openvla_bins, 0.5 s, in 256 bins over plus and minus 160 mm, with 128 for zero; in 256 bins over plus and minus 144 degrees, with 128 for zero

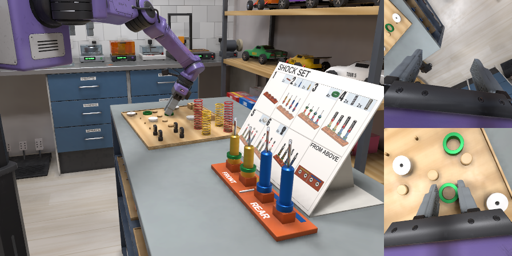R -98 -72 1420, -50 84 21, -12 -31 94, 37. L -464 -398 1431, 0 95 31, -88 -15 45, 94. Base. Camera 1220, 0 -95 -31

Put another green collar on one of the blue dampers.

130 83 109 128 128 128 1 128 128 128 128 128 128 255 128 128 128
